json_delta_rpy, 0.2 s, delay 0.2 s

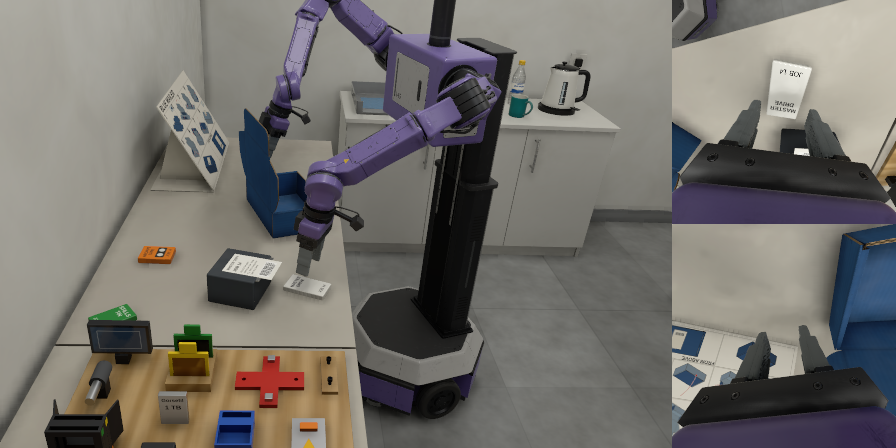R 518 -161 124, 30 -13 -94, -6 99 -16, 40. L 569 418 74, 11 -9 -99, 65 76 0, 61. Base. Camera 956 1497 793, -34 -81 -47, -93 36 6

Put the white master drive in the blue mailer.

{"left": {"position": {"x": -0.7, "y": 1.8, "z": -18.8}, "grip": 0.91}}
